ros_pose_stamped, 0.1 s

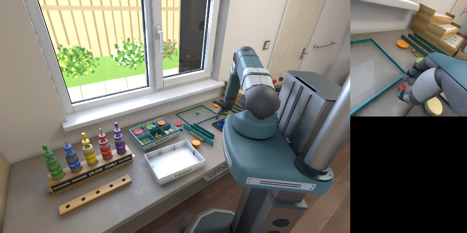R 79 -636 812, 33 -16 -93, -45 -89 0, 23, tips 15 28 124, 21 65 126, 4 66 125. Base. Camera 281 555 1518, 9 -84 -53, -99 -11 2
pose: {position: {x: 0.0787, y: -0.6358, z: 0.8123}, orientation: {x: 0.955, y: -0.230, z: 0.181, w: 0.042}}
gripper: {position: 0.0226}
thumb: {thumb_x: 0.0153, thumb_y: 0.0282, thumb_z: 0.1242}
index: {index_x: 0.0210, index_y: 0.0652, index_z: 0.1255}
middle: {middle_x: 0.0043, middle_y: 0.0664, middle_z: 0.1252}
base: {forward: 0.0000, left: 0.0000, turn_left: 0.000}

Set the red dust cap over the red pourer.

pose: {position: {x: 0.0805, y: -0.6366, z: 0.7991}, orientation: {x: 0.955, y: -0.231, z: 0.181, w: 0.043}}
gripper: {position: 0.0188}
thumb: {thumb_x: 0.0153, thumb_y: 0.0312, thumb_z: 0.1232}
index: {index_x: 0.0210, index_y: 0.0622, index_z: 0.1245}
middle: {middle_x: 0.0043, middle_y: 0.0652, middle_z: 0.1249}
